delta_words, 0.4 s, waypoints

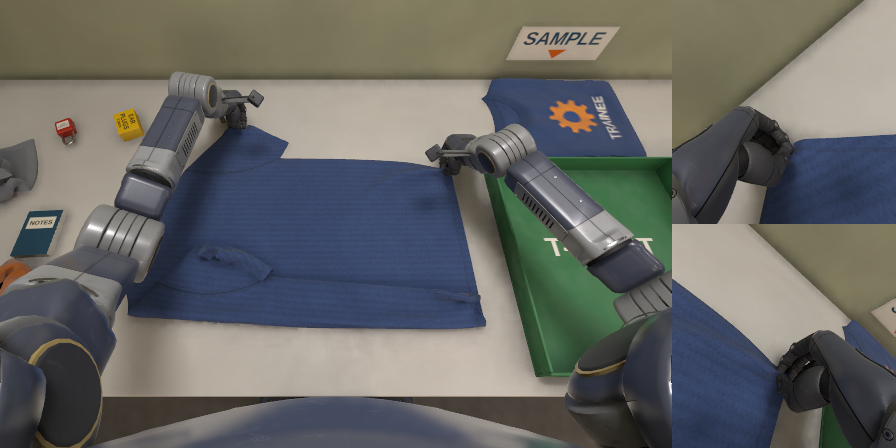R 258 624 468, 0 100 0, 0 0 100, 0, tips 17 48 118, 21 61 123, 4 59 123, -12 62 122, -28 64 109. L -242 624 604, 0 100 1, 1 1 -100, 0, tips 17 -53 116, 21 -57 123, 4 -56 121, -12 -61 122, -28 -63 110. Base. Head 0 62. Camera 638, 0 88 47, 100 0 0

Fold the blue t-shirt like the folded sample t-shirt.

R down 4 near 6 tipaway 0t503522488i499482494m501492498r500495500l500496500 L down 4 near 6 cw 1 open 1t502484491i499519494m500506500r500506500l500507500 B501500500
